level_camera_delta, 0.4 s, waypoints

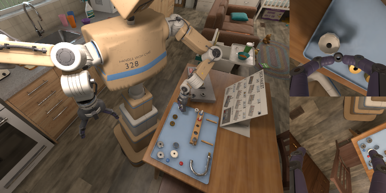R -190 500 278, 0 100 0, 82 0 57, 126, tips 0 -74 146, 0 74 147. L 250 866 623, 0 100 0, 21 0 -98, 13, tips 0 16 130, 0 -13 130. Base. Camera 1663, -2 76 65, 100 2 0

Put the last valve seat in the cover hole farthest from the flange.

R501499501500500500500t500500500i500500500 L614468574500486501487t500494497i500508496 B500500500
